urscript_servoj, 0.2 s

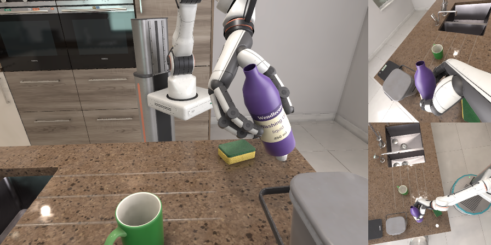R joints 32 24 79 -29 51 103, 714 -425 1119, 76 2 -64, -39 -78 -48, 54, tips 22 26 177, 30 99 178, 6 102 178, -18 94 172, -39 97 155. Torso joints 495. Camera 878 -822 1310, -63 64 -44, 72 69 -2
servoj([0.5587, 0.4135, 1.3771, -0.5084, 0.8861, 1.8022])
rq_move(154)
set_thumb([0.022, 0.026, 0.177])
set_index([0.030, 0.099, 0.178])
set_middle([0.006, 0.102, 0.178])
set_ring([-0.018, 0.094, 0.172])
set_little([-0.039, 0.097, 0.155])
set_torso([0.495])

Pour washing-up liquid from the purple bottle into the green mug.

servoj([0.6767, 0.4821, 1.2939, -0.2564, 0.9112, 1.6034])
rq_move(182)
set_thumb([0.023, 0.045, 0.174])
set_index([0.030, 0.089, 0.176])
set_middle([0.006, 0.096, 0.177])
set_ring([-0.018, 0.093, 0.172])
